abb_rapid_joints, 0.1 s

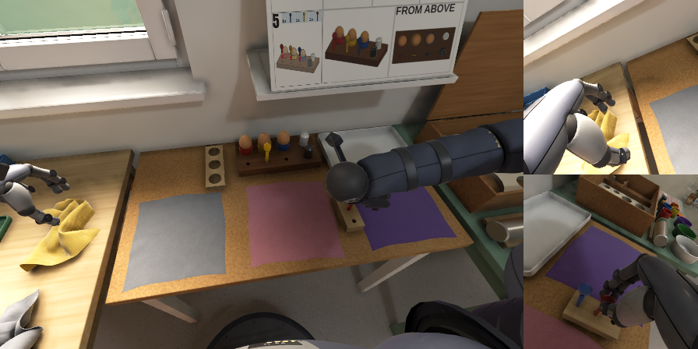R joints 91 54 -119 133 -129 107 -4, 402 -315 102, 26 -5 -96, 2 -100 5, 2, tips 15 37 124, 24 54 125, 6 54 125, -10 41 58, -21 41 53. L joints 79 95 -80 133 65 -58 59, 430 350 213, 3 -17 -98, -98 -17 0, 65, tips 15 -7 124, 24 -87 125, 6 -87 125, -10 -40 66, -21 -39 59. Torso joints 665. Base. Head -10 52. Camera 124 -13 609, 61 -11 -79, -17 -98 0
T_ROB_R: MoveAbsJ [90.6,54.5,-119.4,132.9,-129.2,107.3,-3.7], vmax, fine, tool0;
T_ROB_R: g_MoveTo 1.6;
T_ROB_R: Set_thumb [15.2,37.2,124.1];
T_ROB_R: Set_index [23.6,53.8,125.3];
T_ROB_R: Set_middle [6.2,53.8,125.2];
T_ROB_R: Set_ring [-9.8,41.4,58.2];
T_ROB_R: Set_little [-21.5,40.8,52.9];
T_ROB_L: MoveAbsJ [79.1,95.0,-80.3,133.0,65.2,-58.2,58.9], vmax, fine, tool0;
T_ROB_L: g_MoveTo 65.3;
T_ROB_L: Set_thumb [15.2,-6.6,124.4];
T_ROB_L: Set_index [23.5,-86.9,125.3];
T_ROB_L: Set_middle [5.9,-86.8,125.3];
T_ROB_L: Set_ring [-9.8,-40.0,65.8];
T_ROB_L: Set_little [-21.0,-38.7,59.3];
Set_torso [665.1];
Set_base [0.0,0.0,0.0];
Set_head [-10.0,52.0];

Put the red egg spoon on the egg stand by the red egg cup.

T_ROB_R: MoveAbsJ [91.1,54.8,-118.9,133.4,-128.6,107.7,-4.0], vmax, fine, tool0;
T_ROB_R: g_MoveTo 0.0;
T_ROB_R: Set_thumb [16.3,48.2,120.7];
T_ROB_R: Set_index [22.4,48.3,123.4];
T_ROB_R: Set_middle [5.5,48.0,122.3];
T_ROB_R: Set_ring [-9.8,41.8,56.4];
T_ROB_R: Set_little [-21.3,41.2,51.8];
T_ROB_L: g_MoveTo 65.6;
T_ROB_L: Set_thumb [15.3,-5.9,124.7];
T_ROB_L: Set_index [23.5,-86.6,125.2];
T_ROB_L: Set_middle [5.9,-86.9,125.4];
T_ROB_L: Set_ring [-9.9,-40.1,65.8];
T_ROB_L: Set_little [-20.7,-38.7,59.3];
